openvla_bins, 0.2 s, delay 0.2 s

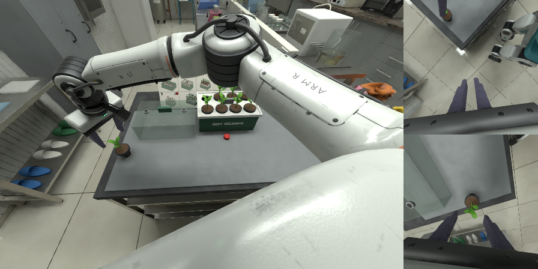R -328 5 487, -31 46 83, -45 70 -56, 71. L -425 142 192, -1 62 78, 83 45 -35, 20. Base. Head -23 52. Camera 529, 0 -62 -78

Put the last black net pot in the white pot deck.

127 138 140 128 128 128 142 128 128 128 128 128 128 39 128 128 128 128 128
